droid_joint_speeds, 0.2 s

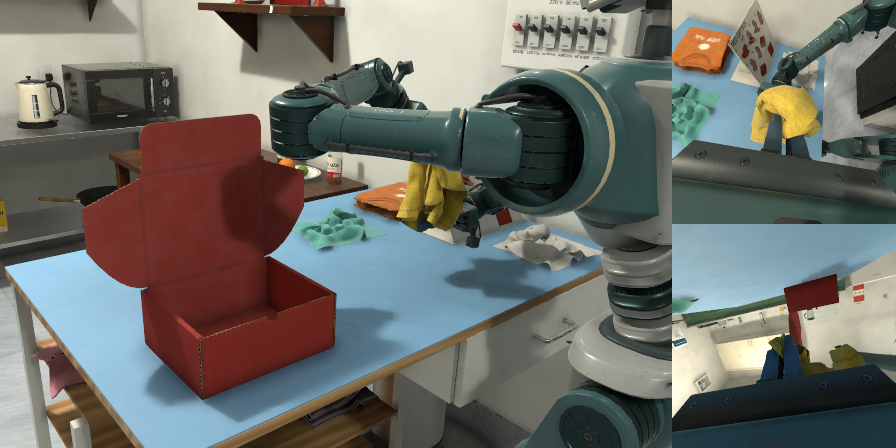R joints 67 43 -105 76 12 45 -129, 510 -86 111, 17 97 -16, -99 17 0, 4. L joints 89 34 -83 99 112 -51 -30, 470 -32 311, 3 -76 -65, -100 -4 -1, 7. Torso joints 439. Base. Camera -373 894 570, 72 -60 -33, -63 -78 3

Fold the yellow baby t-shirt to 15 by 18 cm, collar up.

[0.00, 0.00, 0.00, 0.00, 0.00, 0.00, 0.00, 1.00, 0.00, 0.00, 0.00, 0.00, 0.00, 0.00, 0.00, 0.95, 0.000, 0.000, 0.000, 0.00]
